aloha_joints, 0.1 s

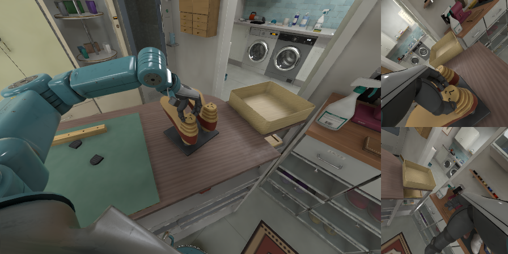R joints 144 74 -94 108 94 -95 34, 420 -379 403, 0 0 -100, 100 0 0, 96, tips 15 -12 123, 21 106 124, 4 106 125. L joints 84 60 -70 122 66 -73 39, 481 217 185, 0 2 -100, -93 37 0, 39, tips 16 -20 124, 24 -73 125, 7 -73 125. Torso joints 332. Base. Head 27 45. Camera 133 37 511, 64 32 -70, 45 -89 0
[1.470, 1.053, -1.221, 2.126, 1.156, -1.275, 0.688, 0.40, 0.016, -0.020, 0.124, 0.024, -0.073, 0.125, 0.007, -0.073, 0.125, 2.505, 1.300, -1.644, 1.884, 1.649, -1.653, 0.587, 1.00, 0.015, -0.012, 0.123, 0.021, 0.106, 0.124, 0.004, 0.106, 0.125, 0.332, 0.000, 0.000, 0.000, 0.463, 0.778]

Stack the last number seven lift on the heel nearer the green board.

[1.455, 1.058, -1.229, 2.124, 1.149, -1.251, 0.670, 0.25, 0.017, -0.031, 0.122, 0.023, -0.069, 0.124, 0.007, -0.068, 0.124, 2.504, 1.300, -1.645, 1.885, 1.648, -1.652, 0.588, 1.00, 0.015, -0.012, 0.123, 0.021, 0.106, 0.124, 0.004, 0.106, 0.125, 0.333, 0.000, 0.000, 0.000, 0.461, 0.777]
